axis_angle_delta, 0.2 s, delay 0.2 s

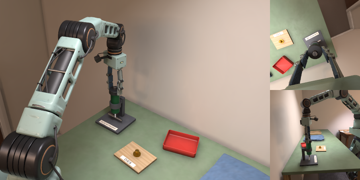R 617 259 1007, 0 0 -100, 15 99 0, 56. Base. Camera -191 -488 1668, 68 52 -52, 63 -78 3

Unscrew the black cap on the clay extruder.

position: 0.1 0.0 0.0; rotation: 0.00 0.01 1.00 49.3; gripper: 4.7
base: 0.0 0.0 0.0
